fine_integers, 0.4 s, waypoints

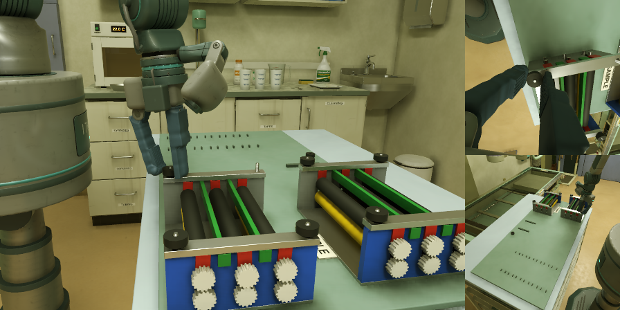R 349 -352 110, 10 -6 -99, 86 -49 11, 25. Base. Camera 296 -905 296, 24 93 -28, 97 -25 1
34854,-35182,11046,26287,15298,887,2492,0,0,0

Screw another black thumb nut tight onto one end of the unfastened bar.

34660,-35133,11046,26377,15253,847,0,59,-65,-1
